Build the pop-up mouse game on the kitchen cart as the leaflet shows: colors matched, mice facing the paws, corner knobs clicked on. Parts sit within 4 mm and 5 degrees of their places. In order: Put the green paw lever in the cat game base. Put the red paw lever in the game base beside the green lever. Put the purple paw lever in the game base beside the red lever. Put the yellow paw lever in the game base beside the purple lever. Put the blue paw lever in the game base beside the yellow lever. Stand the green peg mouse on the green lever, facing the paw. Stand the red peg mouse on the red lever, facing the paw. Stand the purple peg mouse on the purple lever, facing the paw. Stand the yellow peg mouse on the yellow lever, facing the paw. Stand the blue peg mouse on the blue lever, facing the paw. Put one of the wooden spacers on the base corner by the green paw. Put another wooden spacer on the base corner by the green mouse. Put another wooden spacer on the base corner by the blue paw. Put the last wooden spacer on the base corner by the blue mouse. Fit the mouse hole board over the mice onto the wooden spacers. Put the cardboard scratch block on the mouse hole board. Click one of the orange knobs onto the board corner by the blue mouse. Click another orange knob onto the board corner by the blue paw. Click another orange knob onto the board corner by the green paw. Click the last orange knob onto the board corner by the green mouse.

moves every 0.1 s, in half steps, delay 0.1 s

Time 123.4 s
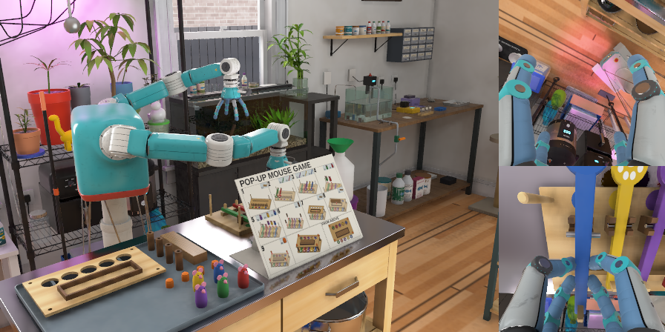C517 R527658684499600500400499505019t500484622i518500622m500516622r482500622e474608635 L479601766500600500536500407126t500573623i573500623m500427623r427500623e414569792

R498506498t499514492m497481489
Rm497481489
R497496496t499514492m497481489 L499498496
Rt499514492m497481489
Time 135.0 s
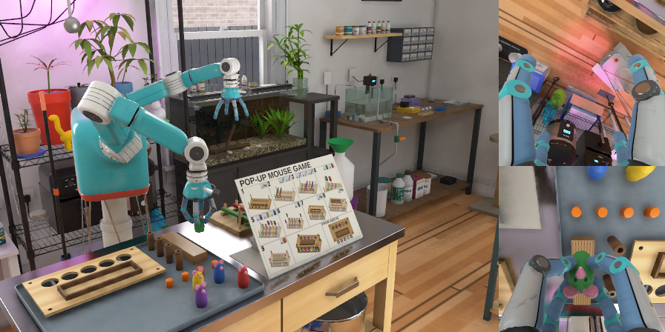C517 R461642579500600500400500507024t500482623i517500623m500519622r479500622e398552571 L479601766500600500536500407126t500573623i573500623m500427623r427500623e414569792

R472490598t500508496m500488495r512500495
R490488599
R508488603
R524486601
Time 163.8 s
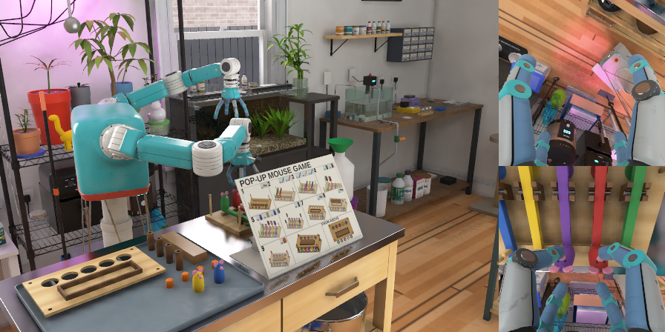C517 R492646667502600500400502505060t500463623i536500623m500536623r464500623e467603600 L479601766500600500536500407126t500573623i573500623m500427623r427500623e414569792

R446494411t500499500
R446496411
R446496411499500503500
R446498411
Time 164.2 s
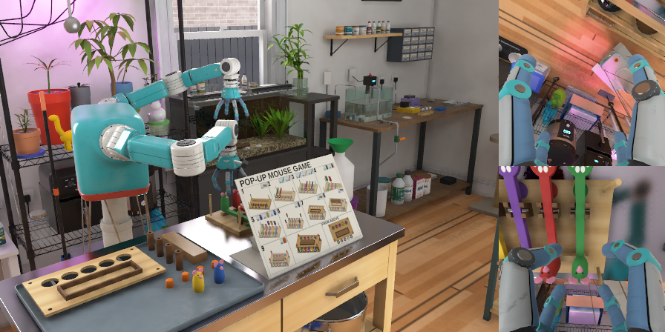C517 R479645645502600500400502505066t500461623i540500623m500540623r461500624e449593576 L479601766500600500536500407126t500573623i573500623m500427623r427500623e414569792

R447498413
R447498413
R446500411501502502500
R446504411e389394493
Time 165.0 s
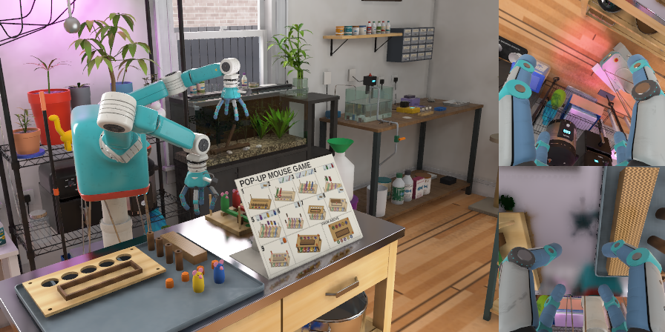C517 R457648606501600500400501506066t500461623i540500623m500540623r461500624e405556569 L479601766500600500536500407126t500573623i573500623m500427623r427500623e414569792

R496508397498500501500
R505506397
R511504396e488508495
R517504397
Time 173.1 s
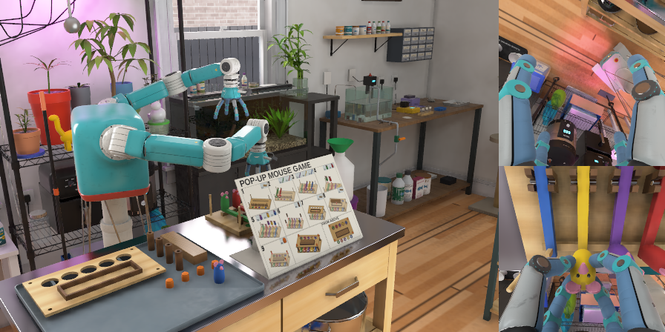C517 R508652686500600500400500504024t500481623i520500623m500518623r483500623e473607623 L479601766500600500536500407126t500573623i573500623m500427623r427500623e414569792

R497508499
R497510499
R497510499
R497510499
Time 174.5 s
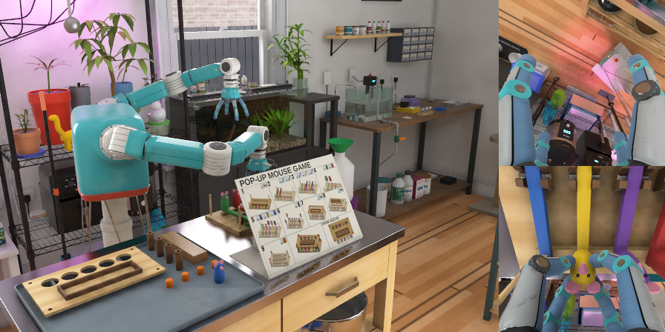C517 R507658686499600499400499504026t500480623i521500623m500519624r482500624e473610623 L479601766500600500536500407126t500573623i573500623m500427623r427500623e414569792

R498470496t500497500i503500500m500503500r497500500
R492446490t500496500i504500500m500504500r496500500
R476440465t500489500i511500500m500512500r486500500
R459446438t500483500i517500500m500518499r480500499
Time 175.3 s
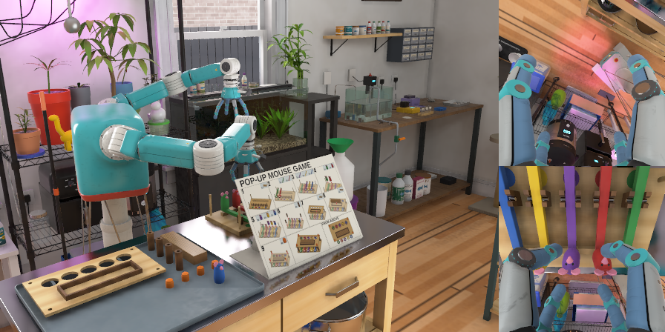C517 R494645664500600499400500504065t500461623i539500623m500539623r461500623e466603599 L479601766500600500536500407126t500573623i573500623m500427623r427500623e414569792

R441496414501500502500i501500500
R442496415
R444498414
R444498414
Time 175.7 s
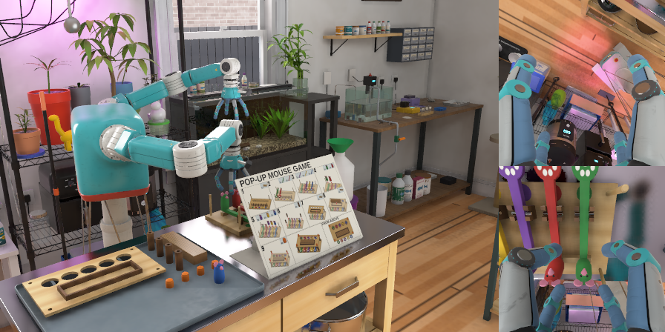C517 R481645645500600500400500504066t500460623i539500623m500540623r460500623e453596579 L479601766500600500536500407126t500573623i573500623m500427623r427500623e414569792

R444496414
R443496413
R441500414
R442502415
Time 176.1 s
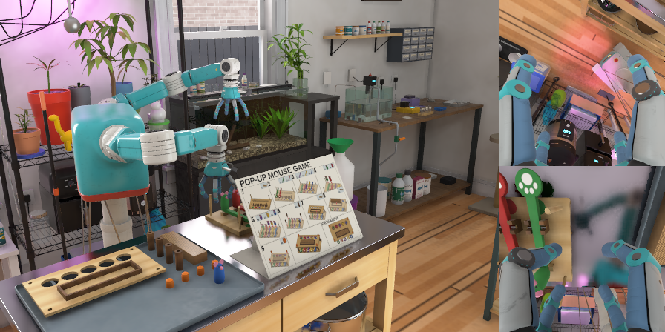C517 R469645627500600500400500504066t500460623i540500623m500540623r460500623e431579566 L479601766500600500536500407126t500573623i573500623m500427623r427500623e414569792

R444504414
R446508414
R446510414e410418522
R452512412e421440523
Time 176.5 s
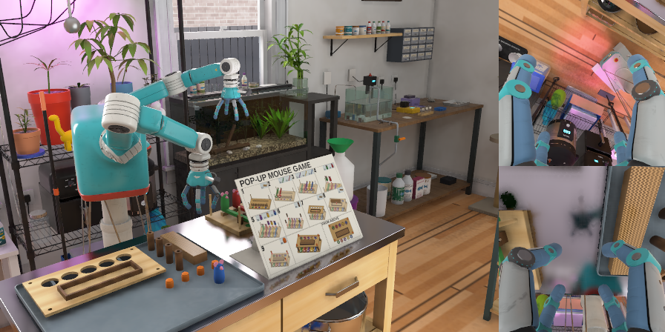C517 R457648608500600500400500504066t500460623i540500623m500540623r460500623e409557569 L479601766500600500536500407126t500573623i573500623m500427623r427500623e414569792

R474510407e443464517
R499508402e467484507
R521508402
R535508406
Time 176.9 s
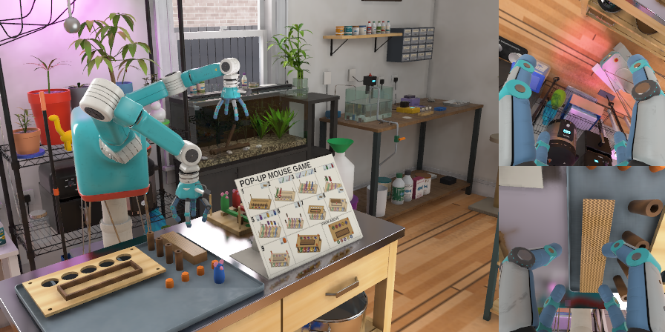C517 R456650587500600500400500504066t500460623i540500623m500540623r460500623e401553571 L479601766500600500536500407126t500573623i573500623m500427623r427500623e414569792

R544504410
R549502411
R551504410
R549504411
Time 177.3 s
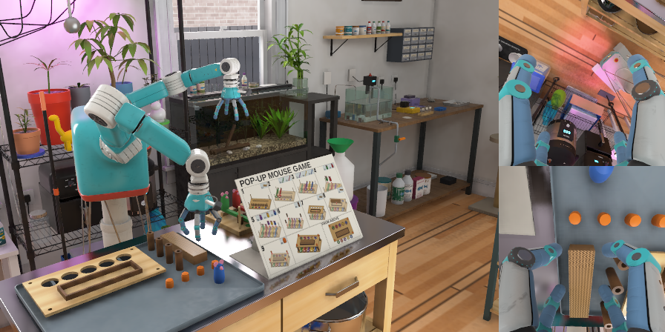C517 R466651567500600501400500504066t500460623i540500623m500540623r460500623e406558567 L479601766500600500536500407126t500573623i573500623m500427623r427500623e414569792

R550506413
R548510417
R539518433
R526522452
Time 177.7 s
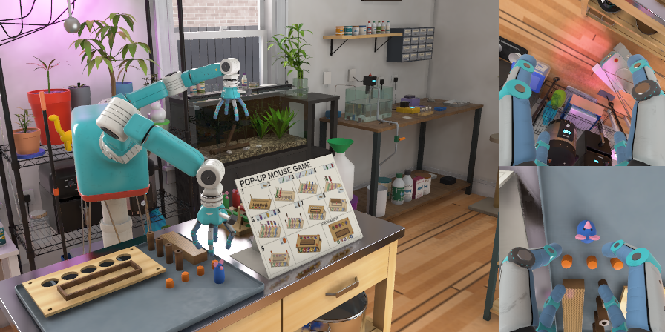C517 R477654550500600501400500504066t500460623i540500623m500540623r460500623e415567565 L479601766500600500536500407126t500573623i573500623m500427623r427500623e414569792

R513514474
R502502492
hold
hold
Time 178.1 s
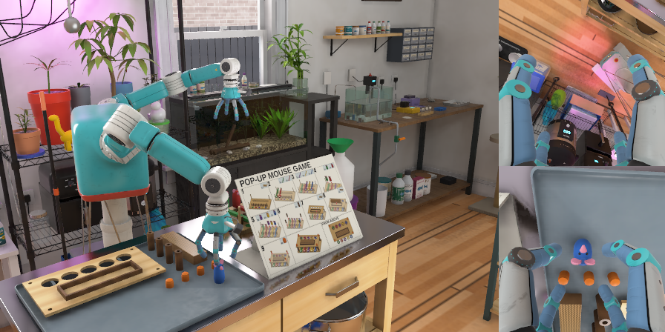C517 R479656546500600501400500504066t500460623i540500623m500540623r460500623e417569564 L479601766500600500536500407126t500573623i573500623m500427623r427500623e414569792

R499506498500502500500t500504500i496500500m500496500r504500500
R499516498500504500500t500505500i495500500m500495500r505500500
R499520498500504500500t500505500i495500500m500495500r505500500
R497520499500504500500t500505500i494500500m500495500r506500500
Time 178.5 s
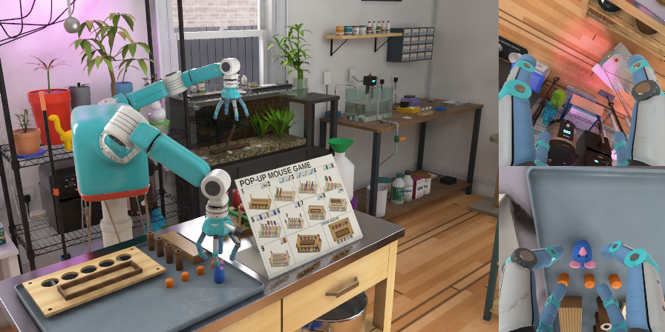C517 R479659546500600501400500506058t500465623i536500623m500536623r464500623e418571564 L479601766500600500536500407126t500573623i573500623m500427623r427500623e414569792

R497518499499504498500t500505500i494500500m500495500r506500500
R498518501t500505500i494500500m500495500r506500500
R498520501t500505500i494500500m500495500r506500500
R500520500t500505500i494500500m500495500r506500500
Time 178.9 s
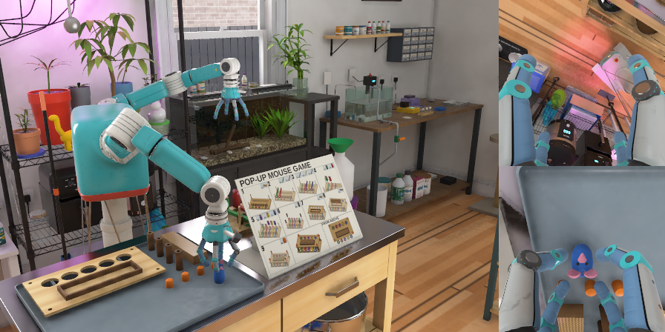C517 R479664546500600500400500508046t500471623i529500623m500530623r471500623e420572564 L479601766500600500536500407126t500573623i573500623m500427623r427500623e414569792

R499518498t500505500i494500500m500495500r506500500
R497516499t500505500i494500500m500495500r506500500
Rt500505500i494500500m500495500r506500500
R500502500t500505500i494500500m500495500r506500500
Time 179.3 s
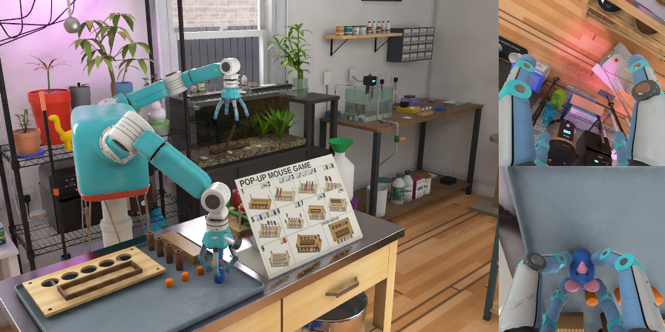C517 R479668546500600500400500508034t500477623i523500624m500525623r477500624e421574563 L479601766500600500536500407126t500573623i573500623m500427623r427500623e414569792

R500498500t500505500i494500500m500495500r506500500
Rt500505500i494500500m500495500r506500500
Rt500501500i499500499m500495500r501500499
Rm500497500
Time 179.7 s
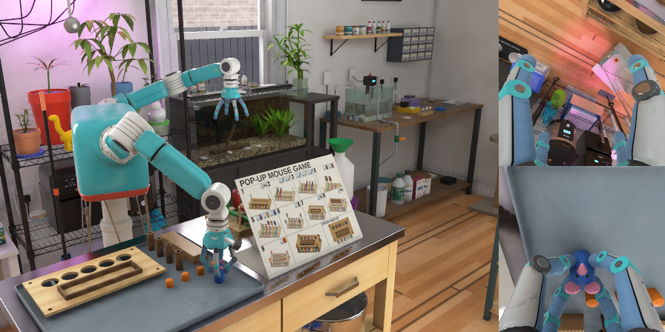C517 R479668546500600500400500508027t500480624i521500624m500520624r480500624e421574563 L479601766500600500536500407126t500573623i573500623m500427623r427500623e414569792

Rt500507497i488500495m500492497r511500495
Rt500513495i481500492m500486493r518500492
Rt500516492i476500488m500480489r523500488
R497496499
R497490499r522500489
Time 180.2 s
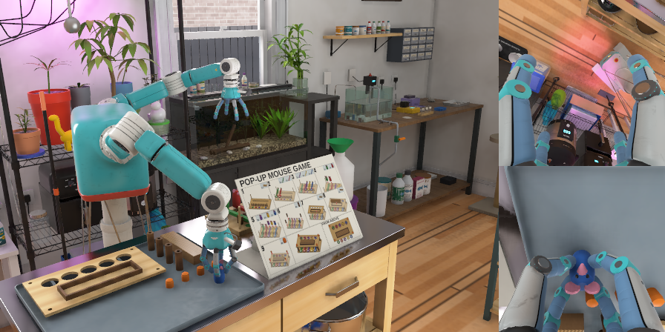C517 R479668546500600500400500508024t500482623i519500624m500519623r482500623e421574563 L479601766500600500536500407126t500573623i573500623m500427623r427500623e414569792

R499482498
R500462500
R499438503
R490420515
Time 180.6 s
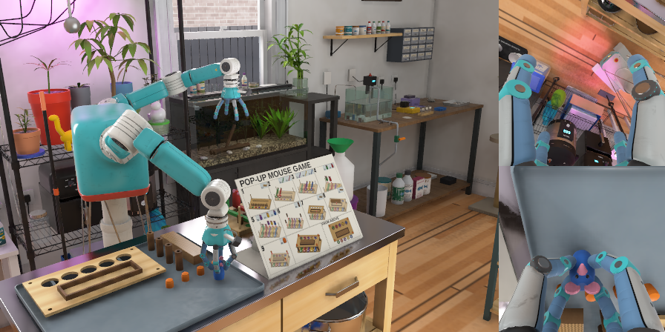C517 R479662546500600500400500508024t500482623i519500624m500519623r482500623e418570564 L479601766500600500536500407126t500573623i573500623m500427623r427500623e414569792

R480418534e455458506
R467436559
R454460578
R448478588
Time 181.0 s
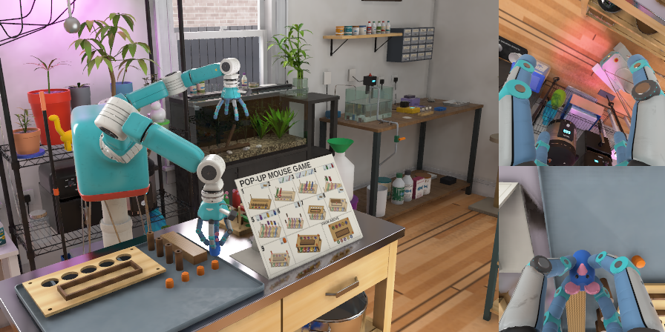C517 R475648554501600500400501508024t500482623i519500624m500519623r482500623e410563565 L479601766500600500536500407126t500573623i573500623m500427623r427500623e414569792

R449488590
R450490591
R448492592
R447492591e473480513
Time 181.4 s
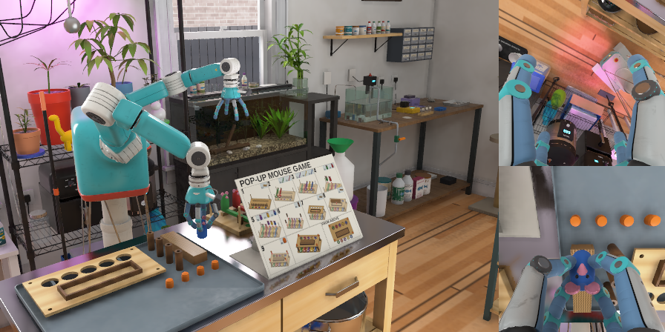C517 R462645576500600499400500508024t500482623i519500624m500519623r482500623e400552571 L479601766500600500536500407126t500573623i573500623m500427623r427500623e414569792

R452490591503498501500
R470488594
R492486598
R518482595
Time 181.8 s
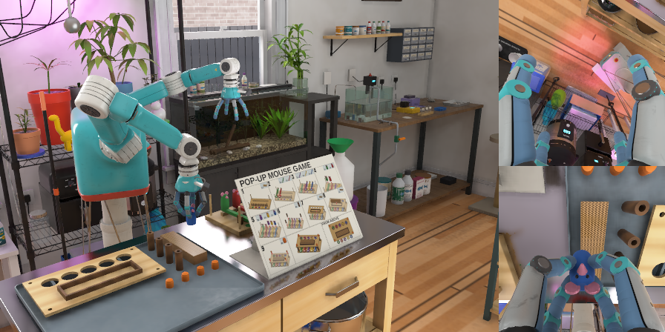C517 R454643597500600500400500507024t500482623i519500624m500519623r482500623e400551572 L479601766500600500536500407126t500573623i573500623m500427623r427500623e414569792

R540478590
R554480586
R561484585
R560488584
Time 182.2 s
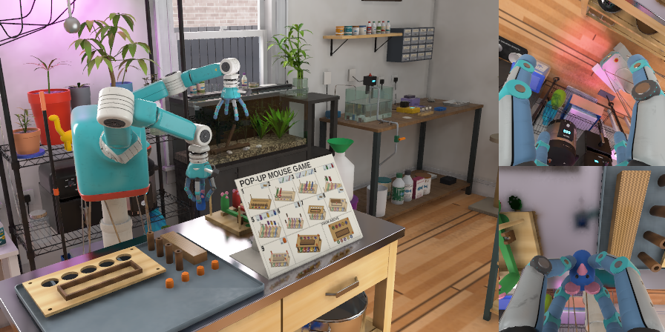C517 R463639617500600500400500507024t500482623i519500624m500519623r482500623e420566566 L479601766500600500536500407126t500573623i573500623m500427623r427500623e414569792

R559492586e628644509
R559496586
R558496589499498498500i478499489r521499490
R557498587
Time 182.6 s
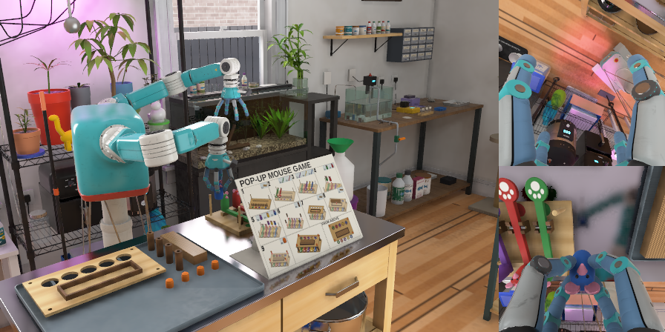C517 R477638636500600500400500507024t500482623i519500624m500519623r482500623e447594574 L479601766500600500536500407126t500573623i573500623m500427623r427500623e414569792

R557498587
R556498586e571524587
R556498586502498499500e560504584
R558498585e552500586
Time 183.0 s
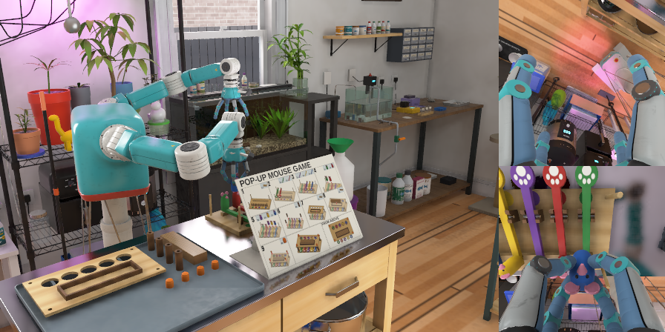C517 R490638655500600500400500506024t500482623i519500624m500519623r482500624e463600593 L479601766500600500536500407126t500573623i573500623m500427623r427500623e414569792

R558498585e546494591
R559496586e539486592 Le501498502
R556500586499500498500
R557504583i478499489r521499489
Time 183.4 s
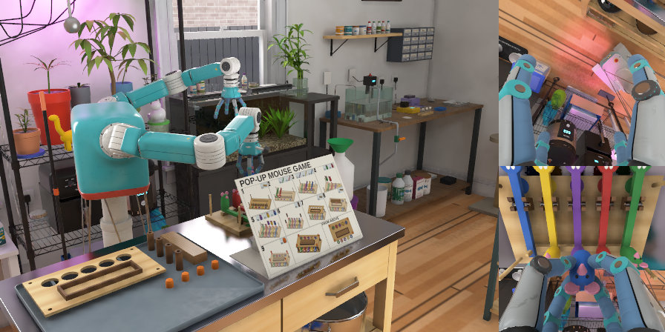C517 R503638674499600500400499506024t500482623i519500624m500519623r482500624e472599614 L479602766500600500536500407126t500573623i573500623m500427623r427500623e414569792

R557508583
R550526575
R541542562
R525552537
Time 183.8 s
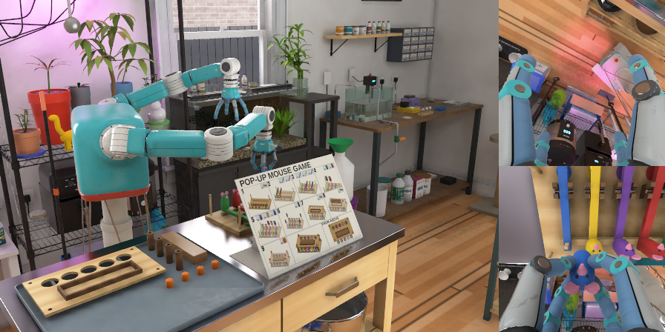C517 R515642691499600500400499506024t500482623i519500624m500519623r482500624e475600635 L479601766500600500536500407126t500573623i573500623m500427623r427500623e414569792

R508548511
R500528500i478499489m500480489r521499489
Ri478499489r521499489
Ri478499489r521499489
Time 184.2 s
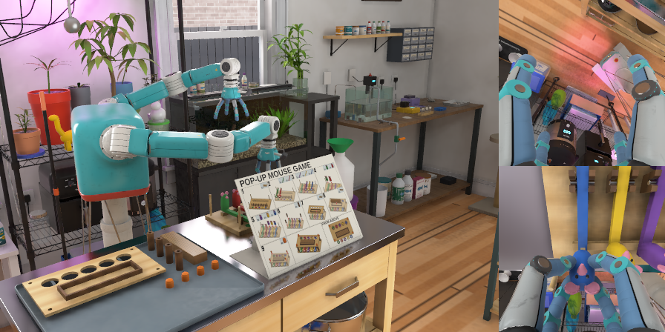C517 R518651695500600500400500506024t500482623i519500624m500519623r482500624e474603637 L479601766500600500536500407126t500573623i573500623m500427623r427500623e414569792

Ri478499489r521499489
R498498496i478499489r521499489
R497500495i478499489r521499489
R495504496502500499500i479499489r521499489
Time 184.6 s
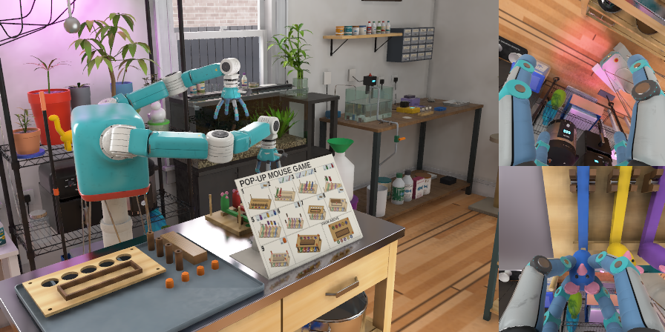C517 R518651695500600500400500506024t500482623i519500624m500519623r482500624e474604637 L479601766500600500536500407126t500573623i573500623m500427623r427500623e414569792

R496506497i479499489r521499489
R497508499i479498489r521498489
R498510501i479498489r521498489
R497510499i479498489r521498489
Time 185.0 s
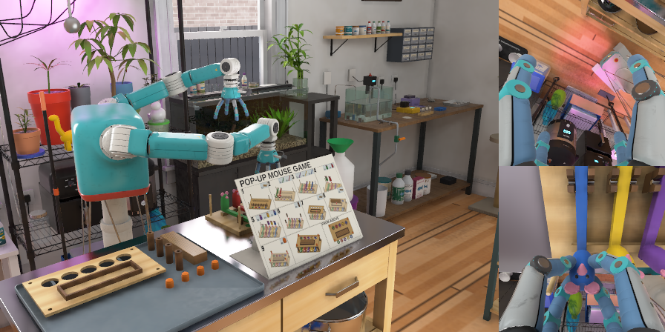C517 R517653694500600501400500506024t500482623i519500624m500519623r482500624e474605636 L479601766500600500536500407126t500573623i573500623m500427623r427500623e414569792

R497508499i479498489r521498489
R499508498i479498489r521498489
R497510499i479498489r521498489
R497510499i479498489r521498489
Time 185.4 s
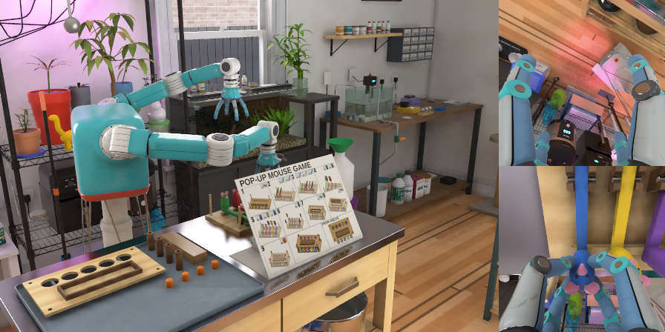C517 R518656694500600501400500506024t500482623i519500624m500519623r482500624e474606636 L479601766500600500536500407126t500573623i573500623m500427623r427500623e414569792

R497508499i479498489r521498489
R499504498i479498489r521498489
Ri479498489r521498489
Ri479498489r521498489
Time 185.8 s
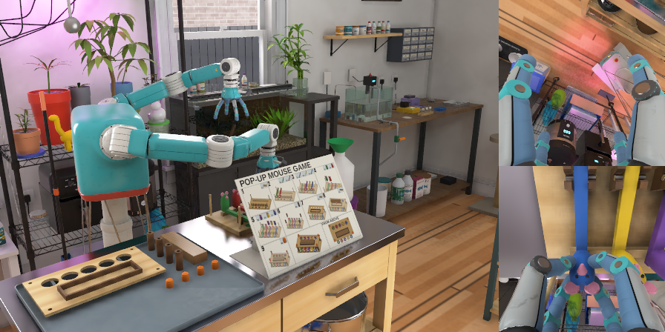C517 R517658694500600501400500506024t500482623i519500624m500519623r482500624e474607636 L479601766500600500536500407126t500573623i573500623m500427623r427500623e414569792

Ri479498489r521498489
Ri479498489r521498489
Rt500511494i484498492m500485492r516498492
Rt500504498i494499498m500495498r506499498
Rt500499500i501500500m500501500r499500500
Rt500498500i502500500m500502500r498500500
R498492496t500497500i503500500m500503500r497500500
R495470496t500496500i504500500m500504500r496500500
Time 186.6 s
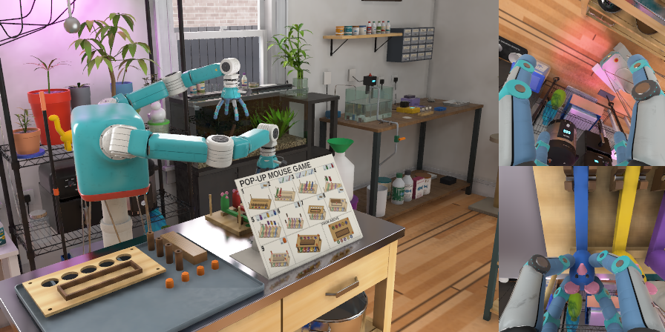C517 R517658694500600501400500506029t500479623i521500624m500521623r479500624e474607636 L479601766500600500536500407126t500573623i573500623m500427623r427500623e414569792

R491446496500498500500t500489500i511500499m500511500r488500499
R474438489500488500500t500489500i512500499m500511500r488500499
R461446483500476500500m500509500
R459462479500468500500i505500500
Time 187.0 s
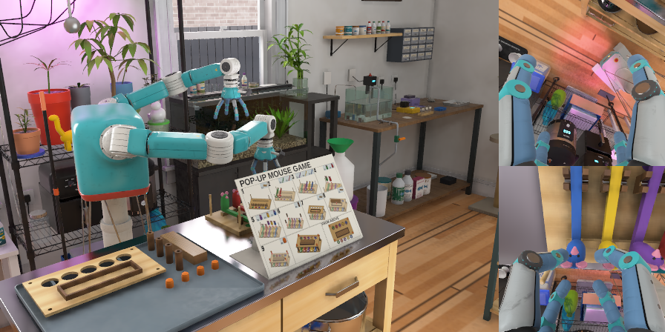C517 R513646692500600501400500497050t500468624i532500623m500531623r468500623e474602630 L479601766500600500536500407126t500573623i573500623m500427623r427500623e414569792

R460474481501466502500
R458480482501464502500
R455482481500464500500
R451484477500472500500
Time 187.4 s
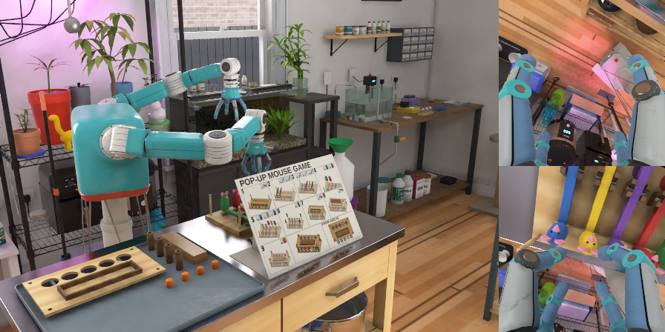C517 R504642688500600501405501470053t500467623i534500623m500533623r466500623e474600622 L479601766500600500536500407126t500573623i573500623m500427623r427500623e414569792

R450486475498482501500
R468490483498490501500
hold
hold
